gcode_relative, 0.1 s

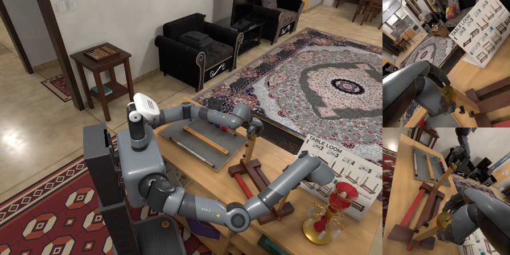R 663 -265 295, 0 1 -100, 16 99 1, 38, tips 17 20 123, 26 74 124, 6 75 124, -13 40 67. L 655 56 297, 0 0 -100, -98 -19 0, 37, tips 17 -20 123, 26 -74 125, 6 -74 124, -13 -40 66. Base. Camera 4 -766 1223, 25 70 -66, 95 -32 2

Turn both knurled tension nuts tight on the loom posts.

T1 G91 G1 X0.2 Y0.1 Z0.4 A0.1 B-0.2 C0.1 S32.3
T1 M100 (thumb) 0.0 1.4 0.0
T1 M100 (index) -0.1 -1.1 0.0
T1 M100 (middle) 0.0 -1.2 0.0
T2 G91 G1 X0.0 Y0.0 Z0.0 A0.0 B0.1 C0.2 S31.2
